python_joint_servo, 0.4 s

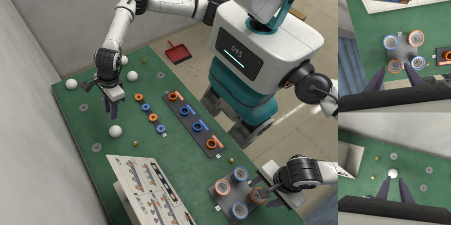R joints 104 29 -105 79 -84 77 -136, 588 -160 146, 20 2 -98, 10 -99 0, 30. L joints 41 99 -45 133 -87 83 -143, 289 387 101, 0 0 -100, 0 -100 0, 68. Torso joints 354. Base. Camera 639 329 848, -30 -44 -85, -84 54 1
right.servo_j([1.817, 0.508, -1.827, 1.387, -1.472, 1.337, -2.381])
right.gripper.move(0.030)
left.servo_j([0.724, 1.725, -0.782, 2.320, -1.519, 1.456, -2.501])
left.gripper.move(0.068)
torso.move(0.354)
base.move(0.000, 0.000, 0.000)

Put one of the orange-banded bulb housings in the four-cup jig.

left.servo_j([0.682, 1.714, -0.830, 2.317, -1.585, 1.390, -2.492])
